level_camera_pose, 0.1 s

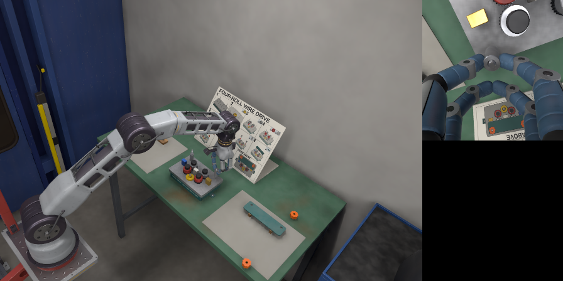R 133 1052 1041, -1 100 -1, -44 1 90, 13, tips 19 -15 147, 18 14 147, -18 5 143, -18 -6 143. Base. Camera 1156, 6 65 76, 100 -9 0
R533763510499600499456501590013t500500500i500500500m500500500r500500500 B500500500

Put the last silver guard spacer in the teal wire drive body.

R533765510500600499456501590000t500515494i500477490m500490495r500511495
